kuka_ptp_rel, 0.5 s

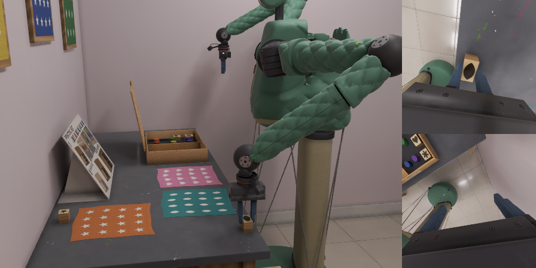R joints 35 136 -49 139 113 -61 12, 321 -584 394, 0 0 -100, 0 -100 0, 110. L joints 77 123 -121 127 -112 53 -70, 195 686 36, -1 0 -100, 98 20 -1, 29. Torso joints 747. Base. Camera 223 1929 635, 9 -97 -24, -100 -9 -1

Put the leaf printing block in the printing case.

R: PTP_REL {A1 -0.03, A2 -0.03, A3 -0.06, A4 0.01, A5 -0.08, A6 0.06, A7 0.03}
L: PTP_REL {A1 -0.64, A2 1.95, A3 5.20, A4 1.88, A5 3.36, A6 3.81, A7 -1.72}
L: GRIP(20.7)
